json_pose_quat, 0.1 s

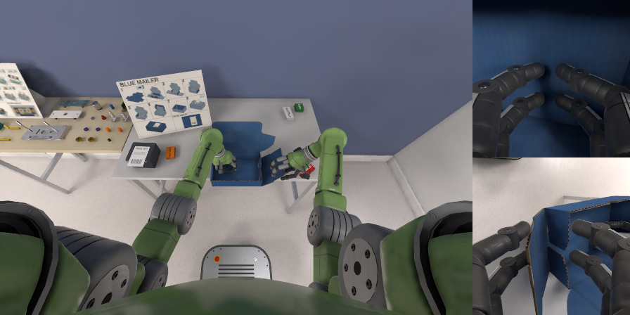R 445 -182 114, -7 57 -82, 3 82 57, 40, tips 18 -28 146, 18 28 146, -18 28 147, -18 -30 147. L 519 38 18, 1 -24 -97, -2 97 -24, 10, tips 19 11 145, 18 -15 147, -18 -15 147, -18 12 145. Base. Head 0 58. Camera 97 0 795, 53 0 -85, 0 -100 0
{"right": {"position": [0.445, -0.182, 0.114], "rotation": [0.036, -0.003, -0.954, -0.298], "gripper": 0.040, "thumb": [0.018, -0.028, 0.146], "index": [0.018, 0.028, 0.146], "middle": [-0.018, 0.028, 0.147], "ring": [-0.018, -0.030, 0.147]}, "left": {"position": [0.519, 0.038, 0.018], "rotation": [0.003, -0.009, 0.993, -0.121], "gripper": 0.010, "thumb": [0.019, 0.011, 0.145], "index": [0.018, -0.015, 0.147], "middle": [-0.018, -0.015, 0.147], "ring": [-0.018, 0.012, 0.145]}, "base": [0.000, 0.000, 0.000], "head": [0.000, 1.012]}

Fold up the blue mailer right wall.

{"right": {"position": [0.445, -0.146, 0.135], "rotation": [0.039, -0.002, -0.955, -0.293], "index": [0.018, 0.029, 0.146], "ring": [-0.018, -0.026, 0.146]}, "left": {"position": [0.516, 0.037, 0.006], "rotation": [0.001, -0.010, 0.992, -0.123], "gripper": 0.022, "thumb": [0.018, 0.024, 0.150], "middle": [-0.018, -0.016, 0.147], "ring": [-0.018, 0.022, 0.149]}, "head": [-0.002, 1.011]}
